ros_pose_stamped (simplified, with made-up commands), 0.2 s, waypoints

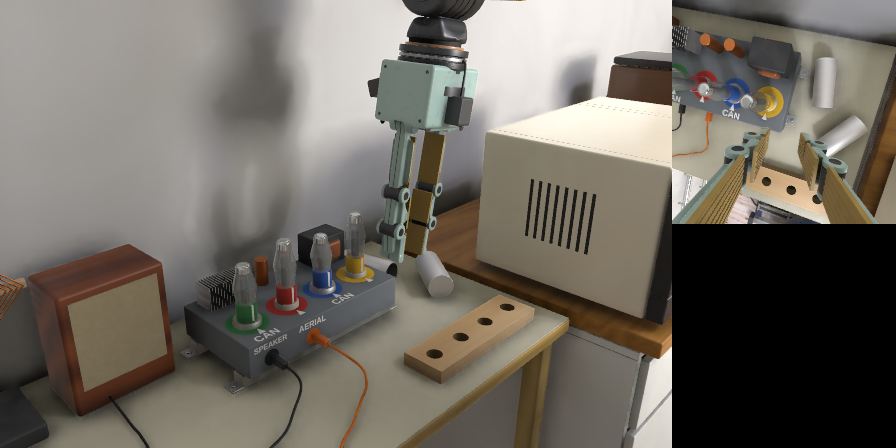R 838 275 114, 1 17 -99, 11 -98 -17, 46. Base. Camera 319 905 469, 67 -64 -38, -69 -72 -1
pose: {position: {x: 0.8383, y: 0.2747, z: 0.1137}, orientation: {x: -0.995, y: -0.052, z: -0.008, w: 0.084}}
gripper: {position: 0.0464}
base: {forward: 0.0000, left: 0.0000, turn_left: 0.000}

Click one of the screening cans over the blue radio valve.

pose: {position: {x: 0.8830, y: 0.2464, z: 0.1107}, orientation: {x: -0.993, y: -0.065, z: -0.009, w: 0.099}}
gripper: {position: 0.0556}
